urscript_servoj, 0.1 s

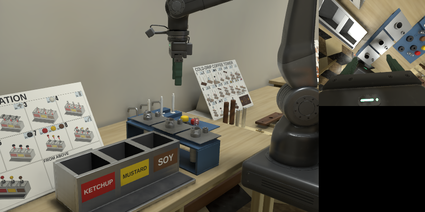R joints -37 13 95 0 72 -9, 396 173 286, 0 0 -100, 71 -70 0, 87. Torso joints 438. Base. Camera -300 997 503, 66 -70 -28, -73 -69 1
servoj([-0.6470, 0.2199, 1.6665, 0.0009, 1.2553, -0.1492])
rq_move(54)
set_torso([0.438])
set_base([0.000, 0.000, 0.0000])

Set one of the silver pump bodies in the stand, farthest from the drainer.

servoj([-0.6846, 0.1998, 1.8071, 0.0003, 1.1353, -0.4604])
rq_move(135)
